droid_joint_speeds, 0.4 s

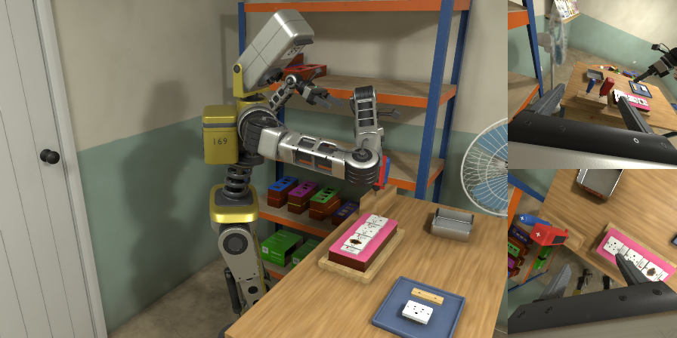R joints 79 39 -58 117 -99 105 67, 418 -123 268, 24 13 -96, 11 -99 -10, 82. L joints 3 54 35 135 -84 73 -1, 382 256 358, 68 -64 -37, -65 -75 11, 97. Torso joints 474. Base. Camera -46 -1368 715, 6 93 -36, 100 -7 -1

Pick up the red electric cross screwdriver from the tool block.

[0.56, -0.78, -0.75, -1.13, 0.28, -0.16, 1.06, 0.35, 0.61, 0.35, -1.44, 0.01, -0.68, -0.36, 0.40, 0.16, 0.000, 0.000, 0.000, 0.000]
